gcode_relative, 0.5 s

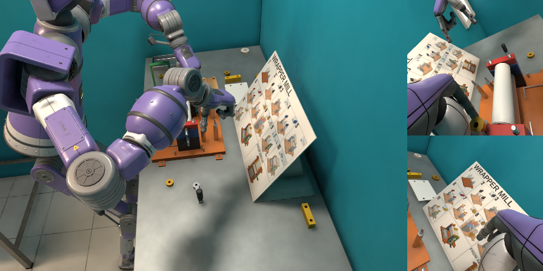R 466 -180 232, 0 0 -100, 86 50 0, 61, tips 15 -6 125, 15 99 126, 6 43 74, -10 40 66. L 390 93 166, 1 -1 -100, -50 86 -1, 10, tips 15 -29 124, 15 -63 125, 6 -45 63, -10 -42 56. Base. Camera 408 -871 878, 1 70 -71, 99 -9 -7

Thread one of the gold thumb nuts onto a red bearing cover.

T2 G91 G1 X0.2 Y-0.1 Z-7.4 A0.0 B0.0 C0.0 S0.0
